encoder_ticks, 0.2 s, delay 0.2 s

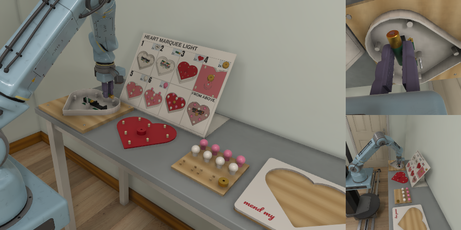R joints 12 40 43 105 -51 57 -56, 535 151 888, 0 0 -100, -100 1 0, 12. Torso joints 467. Base. Camera -73 -570 1303, 73 50 -47, 60 -80 6
2182,2506,2534,3244,1470,2698,1411,12,467,0,0,2048

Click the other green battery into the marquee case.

2084,2572,2516,3175,1436,2711,1480,0,468,0,0,2048
